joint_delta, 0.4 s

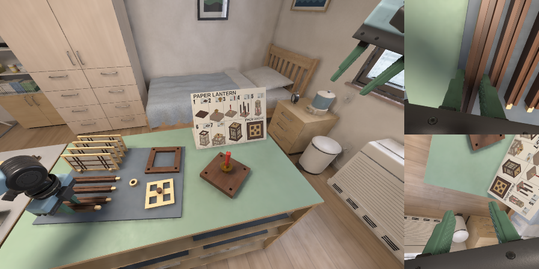R joints 125 56 -64 105 -83 115 -85, 443 -320 488, 32 0 -95, 67 70 23, 48. L joints 91 80 -97 111 80 -70 -58, 378 441 80, 1 -1 -100, 100 -1 1, 21. Torso joints 478. Base. Camera 147 -2 607, 75 -2 -66, -2 -100 0

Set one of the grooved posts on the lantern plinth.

R514449377433580401556500 L513502515598506535386480 B500500500
